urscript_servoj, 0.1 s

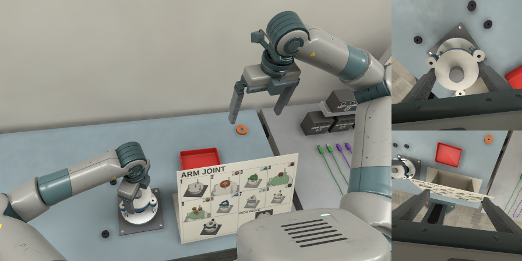R joints 101 39 -64 114 -67 115 -97, 487 -190 470, 0 0 -100, 0 -100 0, 128. L joints 67 40 -79 124 -107 96 136, 478 160 129, 0 0 -100, 81 -58 0, 94. Torso joints 800. Base. Camera 59 170 1079, 54 -24 -80, -29 -95 9
servoj([1.7623, 0.6735, -1.1223, 1.9963, -1.1704, 2.0086, -1.6945]) # right
rq_move(0) # right
servoj([1.1694, 0.6906, -1.3862, 2.1640, -1.8717, 1.6774, 2.3749]) # left
rq_move(68) # left
set_torso([0.800])
set_base([0.000, 0.000, 0.0000])

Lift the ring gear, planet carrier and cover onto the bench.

servoj([1.7622, 0.6736, -1.1223, 1.9974, -1.1702, 2.0083, -1.6933]) # right
servoj([1.2065, 0.7293, -1.3517, 2.1761, -1.8116, 1.6997, 2.3482]) # left
rq_move(89) # left
set_base([0.000, 0.000, -0.0003])
